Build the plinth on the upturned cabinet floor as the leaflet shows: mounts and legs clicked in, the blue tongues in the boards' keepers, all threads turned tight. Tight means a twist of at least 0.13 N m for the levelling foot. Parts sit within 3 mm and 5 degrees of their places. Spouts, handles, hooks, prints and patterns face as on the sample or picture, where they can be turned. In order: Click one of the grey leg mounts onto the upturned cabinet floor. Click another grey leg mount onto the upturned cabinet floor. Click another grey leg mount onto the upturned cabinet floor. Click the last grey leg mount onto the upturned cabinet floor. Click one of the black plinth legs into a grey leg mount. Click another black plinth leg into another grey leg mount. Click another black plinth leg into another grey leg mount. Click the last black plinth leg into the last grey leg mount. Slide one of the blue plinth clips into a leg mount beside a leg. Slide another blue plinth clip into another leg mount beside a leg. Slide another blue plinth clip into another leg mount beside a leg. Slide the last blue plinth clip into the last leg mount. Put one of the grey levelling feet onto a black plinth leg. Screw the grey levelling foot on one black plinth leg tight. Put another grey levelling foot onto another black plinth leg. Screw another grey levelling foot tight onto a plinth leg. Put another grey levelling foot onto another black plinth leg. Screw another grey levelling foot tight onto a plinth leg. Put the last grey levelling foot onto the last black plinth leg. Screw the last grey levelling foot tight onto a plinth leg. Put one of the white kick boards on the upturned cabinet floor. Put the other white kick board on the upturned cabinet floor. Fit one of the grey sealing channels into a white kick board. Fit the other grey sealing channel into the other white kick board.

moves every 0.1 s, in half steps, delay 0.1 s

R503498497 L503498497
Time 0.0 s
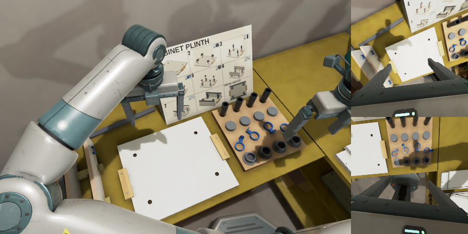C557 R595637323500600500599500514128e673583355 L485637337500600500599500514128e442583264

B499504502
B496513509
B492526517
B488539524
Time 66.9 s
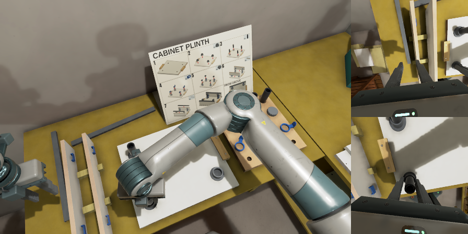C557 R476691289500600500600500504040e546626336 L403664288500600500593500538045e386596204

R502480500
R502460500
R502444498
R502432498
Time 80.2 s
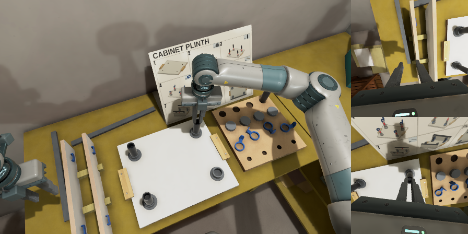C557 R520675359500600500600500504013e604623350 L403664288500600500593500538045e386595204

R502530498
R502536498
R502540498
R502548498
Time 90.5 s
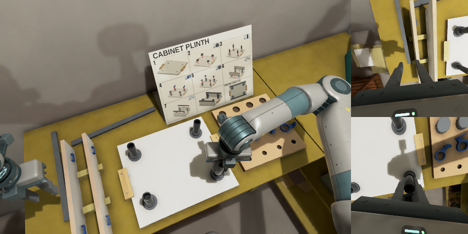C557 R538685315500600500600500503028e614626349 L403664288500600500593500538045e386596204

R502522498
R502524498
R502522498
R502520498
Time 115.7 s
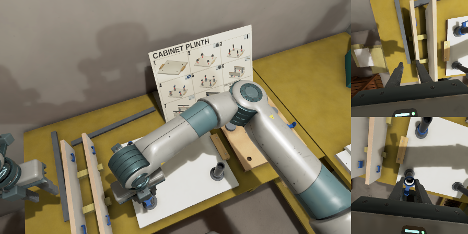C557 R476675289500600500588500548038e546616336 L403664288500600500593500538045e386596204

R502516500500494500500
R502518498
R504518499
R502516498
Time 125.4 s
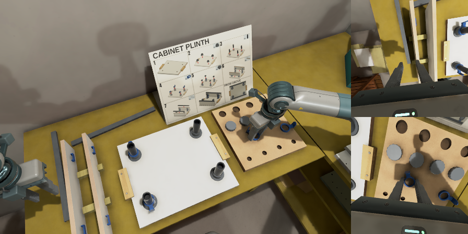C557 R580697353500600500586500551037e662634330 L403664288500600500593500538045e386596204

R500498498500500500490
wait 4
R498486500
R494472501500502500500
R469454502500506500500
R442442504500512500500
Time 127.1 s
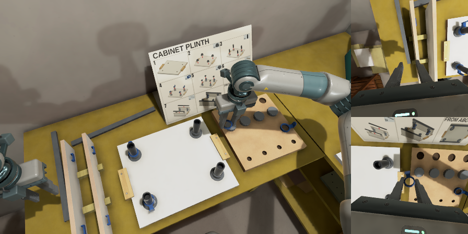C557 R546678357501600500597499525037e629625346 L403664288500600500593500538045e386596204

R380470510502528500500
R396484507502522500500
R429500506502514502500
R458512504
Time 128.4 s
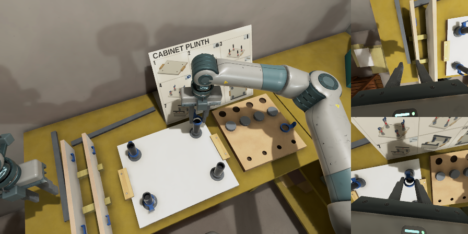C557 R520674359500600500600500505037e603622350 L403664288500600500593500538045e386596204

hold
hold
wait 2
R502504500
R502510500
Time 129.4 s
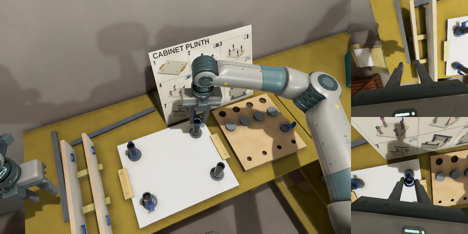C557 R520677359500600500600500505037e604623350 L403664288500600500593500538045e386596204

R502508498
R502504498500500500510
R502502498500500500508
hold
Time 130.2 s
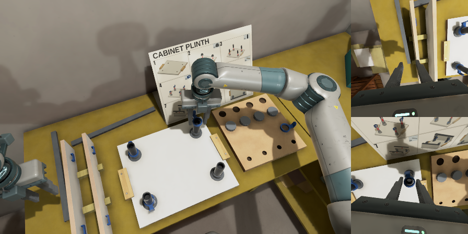C557 R520678359500600500600500505045e604624350 L403664288500600500593500538045e386596204

R502476498
R502474498
R502480498
hold
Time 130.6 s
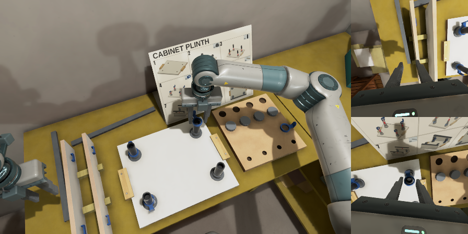C557 R520675359500600500600500505045e604623350 L403664288500600500593500538045e386596204

hold
R502498498500500500487
hold
hold
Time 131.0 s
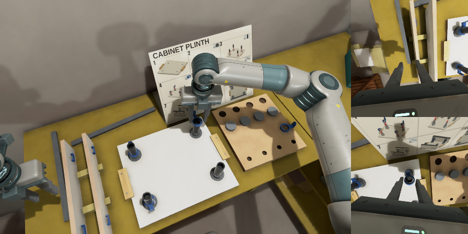C557 R520674359500600500600500505032e604622350 L403664288500600500593500538045e386596204

hold
R504500499
R504508499
R504518499
R502532498
R502542498
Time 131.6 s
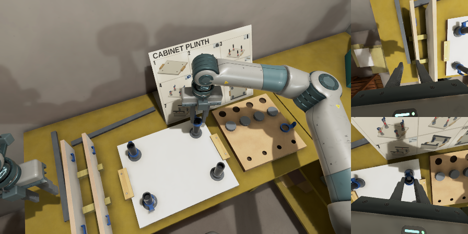C557 R520676359500600500600500505032e604623350 L403664288500600500593500538045e386596204

R502558498
R502576498
R502578500
R502574498
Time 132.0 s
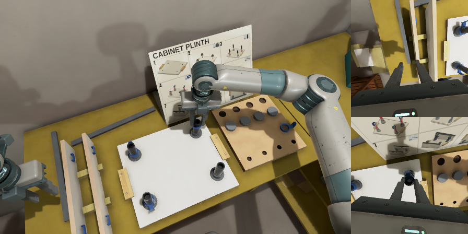C557 R520681359500600501600500505032e604627350 L403664288500600500593500538045e386596204

R502566498
R502560498
R502554498
R502548498
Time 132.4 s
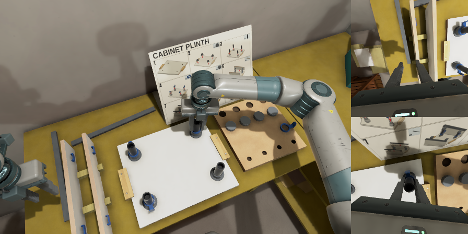C557 R520691359500600501600500505032e605632350 L403664288500600500593500538045e386596204

R502548498
hold
hold
hold
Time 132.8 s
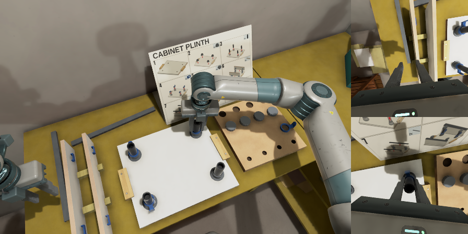C557 R520691359500600501600500505032e604632350 L403664287500600501593500538045e386596205

hold
R502524498e500502500
R502502498498500500526e500494500
R502486498e502484500
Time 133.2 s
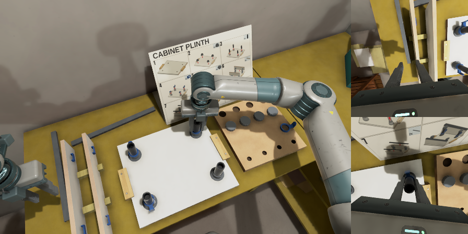C557 R520691359500600501600500505034e604632350 L403664288500600500593500538045e386596205

R502466498e502478500
R503428495e500462500
R505412495
R507412497500502500500
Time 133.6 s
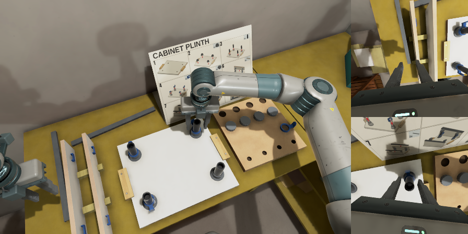C557 R520686359500600500600500505058e605629350 L403664288500600500593500538045e386596204

R514424501500504500500
R543442501500514500500
R575458503500524500500
R608474502500532500500
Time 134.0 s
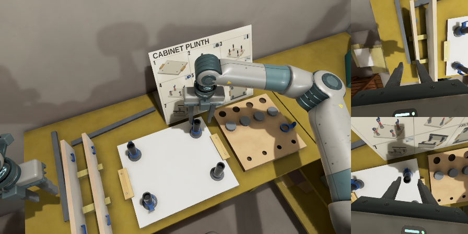C557 R524674359500600500600500501058e606622350 L402664288500600500593500538045e386596204

R626486504500538500500
R636498504498540500500
R640506505498542500500
R640510503498542500500
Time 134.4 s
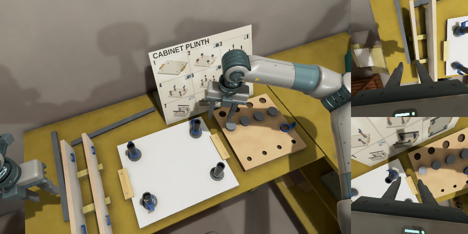C557 R544672360500600500598500480058e623621347 L403664288500600500593500538045e386596204

R640510503500542500500
R640510503500542500500e621504448
R640510505500542500500
R640510505498542500500
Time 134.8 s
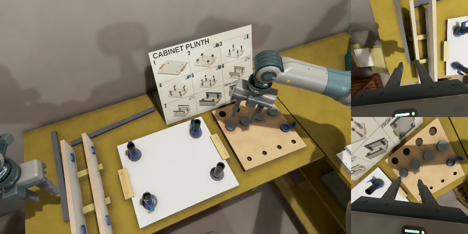C557 R566674361499600500590501457058e645623340 L403664288500600500593500538045e386596204

R640512505498542500500
R640512503498542498500
R640514503500542498500
R638516502500542498500
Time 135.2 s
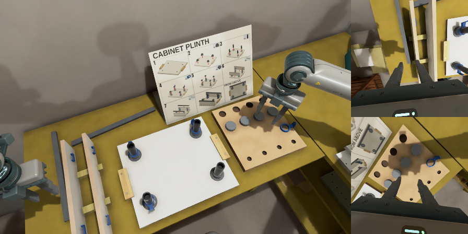C557 R589676362499600500578500437058e663625329 L403664288500600500593500538045e386596204

R634522503500540500500
R614528501500532500500
R591536503500524498500
R557536502500514498500
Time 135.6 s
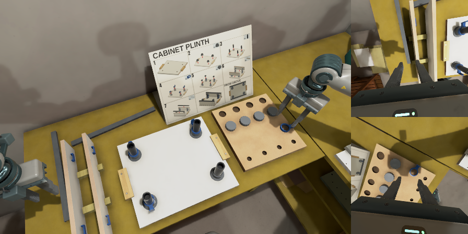C557 R610680363499600500563500422058e678627316 L403664288500600500593500538045e386596204

R529534500
R509522498
R502512498
hold
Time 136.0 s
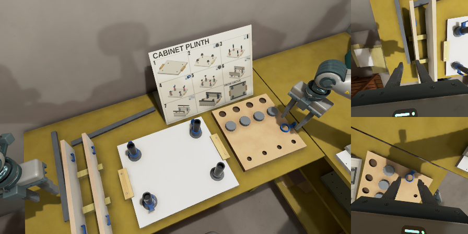C557 R615685363500600500559500419058e682628312 L403664288500600500593500538045e386596204

hold
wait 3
R498498498
R496498497
hold
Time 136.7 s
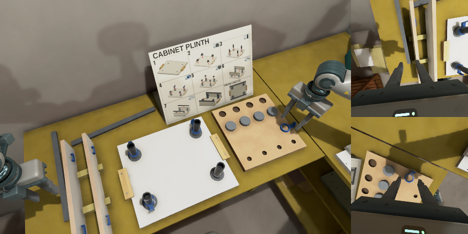C557 R615685363500600500559500419058e682628312 L403664288500600500593500538045e386596204

hold
hold
hold
R499510496
R499524496
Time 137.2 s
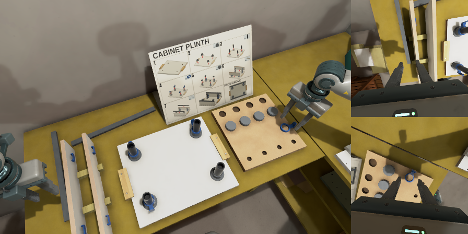C557 R615685363500600500559500419058e682628312 L403664288500600500593500538045e386596204

R499542496
R500554498
R500552498
R500542498
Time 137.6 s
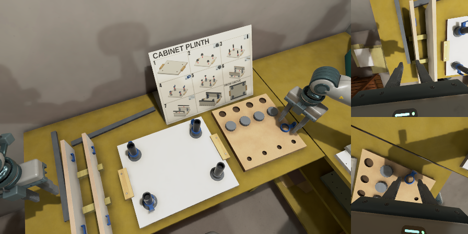C557 R614693363500600500559500419058e682630312 L403664288500600500593500538045e386596204

R500524498
hold
hold
R500500498500500500460
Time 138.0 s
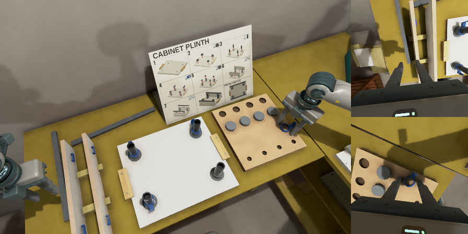C557 R614697363500600500559500419058e682631311 L403664288500600500593500538045e386596204

R500498498500500500460
R500498498500500500460
R500498498500500500490
R500498498500500500490
R500498498500500500490
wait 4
R498486498
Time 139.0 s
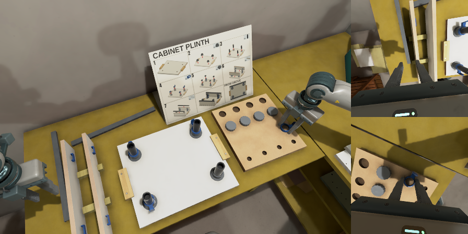C557 R614697363500600500559500419038e682631311 L403664288500600500593500538045e386596204

R493474494502502500500e497488505
R475458483502510500500
R455450470500518500500
R437450458500530500500
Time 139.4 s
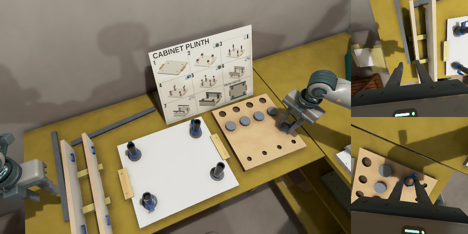C557 R612693361500600500557500418038e682630312 L403664288500600500593500538045e386596204

R425456450500540500500
R419462446500546500500
R418468444498548502500
R416470444498548502500
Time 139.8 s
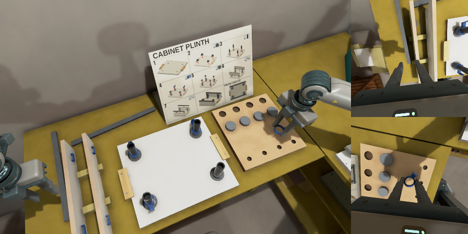C557 R600686354500600501537500407038e677628317 L403664288500600500593500538045e386596204

R416472444500548502500e445486548
R414474443500548500500e442480551
R416476444500548500500e436480552
R416476444500550500500
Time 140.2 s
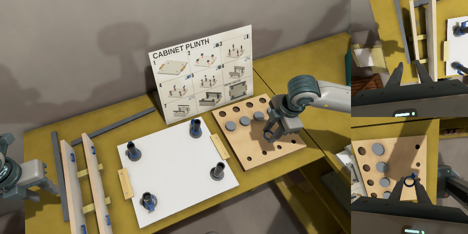C557 R586682345500600501511501401038e669626324 L403664288500600500593500538045e386596204

R416476444500550502500
R416474444500550502500
R416474444500548502500
R416474444500548502500
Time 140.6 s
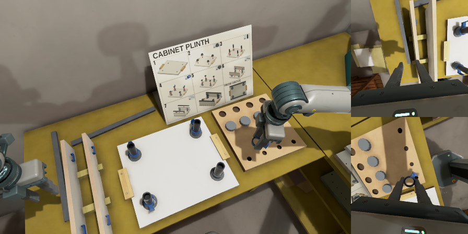C557 R570677335500600501480501402038e654623335 L403664288500600500593500538045e386596204

R414476443498548500500
R414476443498550500500
R414476443500550500500e400464540
R416480444500550502500
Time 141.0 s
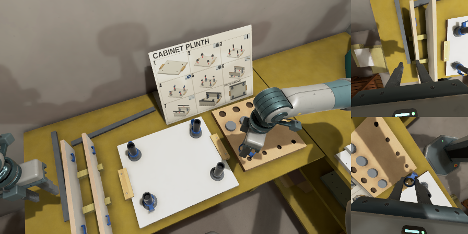C557 R558674327501600500457500410038e642620341 L403664288500600500593500538045e386596204

R416482444500548502500
R420492444500544502500
R425500450500538500500
R445510462500526500500
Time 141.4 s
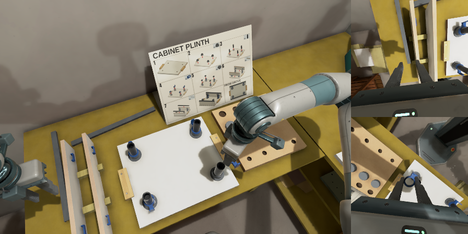C557 R544672318500600500435500424038e625614346 L403664288500600500593500538045e386596204

R468516477
R488516489500506502500
hold
hold
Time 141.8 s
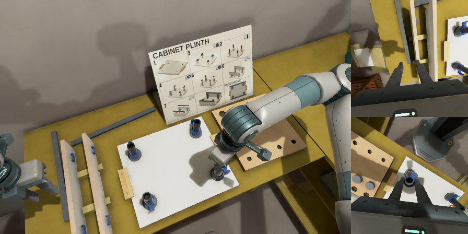C557 R538674314500600500428500430038e615614348 L403664288500600500593500538045e386596204

hold
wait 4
R504498499
hold
hold
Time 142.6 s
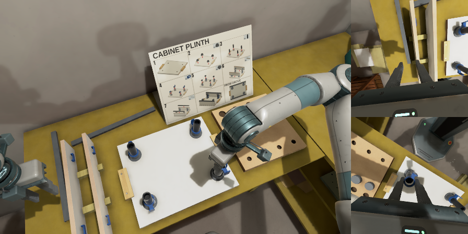C557 R538674314500600500428500430038e615614348 L403664288500600500593500538045e386596204

R504504501
R504510501
R504516499
R502520498
R502520498
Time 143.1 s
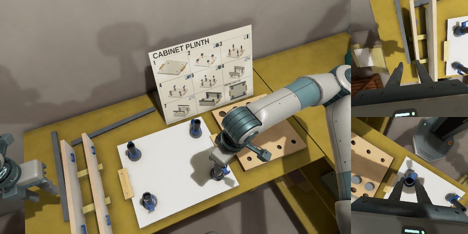C557 R538676315500600500428500430038e616615348 L403664288500600500593500538045e386596204

R502516498
hold
R502502500500502500510
R502500500500502500507
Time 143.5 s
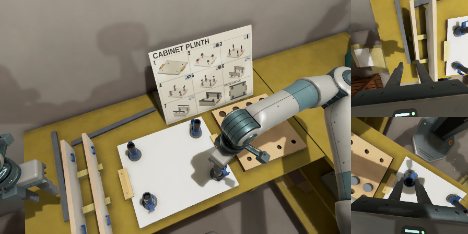C557 R538678314500600500428500430038e616617348 L403664288500600500593500538045e386596204

hold
hold
hold
R502490498
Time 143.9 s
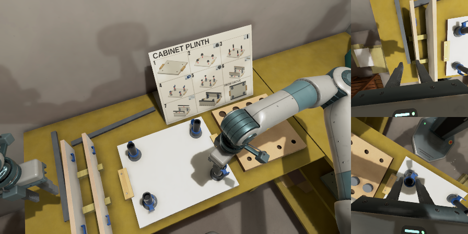C557 R538678315500600500428500431045e616617349 L403664288500600500593500538045e386596204

R502482498
R502476498
R502474498
hold
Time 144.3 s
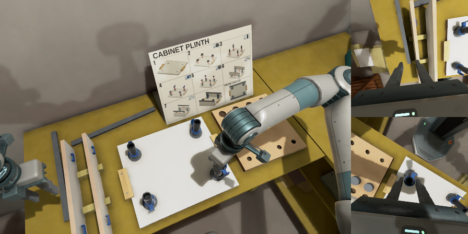C557 R538676315500600500428500431045e616616348 L403664288500600500593500538045e386596204

R502490498
hold
R502498498500500500488
R502498498
